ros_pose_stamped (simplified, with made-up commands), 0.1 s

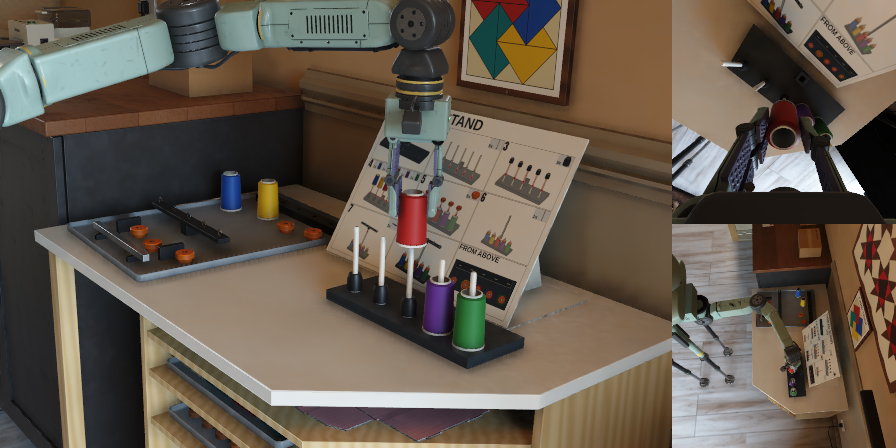R 704 -382 189, 0 0 -100, 56 -83 0, 38. Base. Camera -231 -1182 538, 67 68 -30, 72 -69 2
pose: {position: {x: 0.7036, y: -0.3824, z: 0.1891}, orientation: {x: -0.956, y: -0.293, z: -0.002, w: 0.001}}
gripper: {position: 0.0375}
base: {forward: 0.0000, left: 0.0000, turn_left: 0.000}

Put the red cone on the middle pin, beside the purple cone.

pose: {position: {x: 0.7036, y: -0.3824, z: 0.1601}, orientation: {x: -0.956, y: -0.294, z: -0.002, w: 0.000}}
gripper: {position: 0.0000}
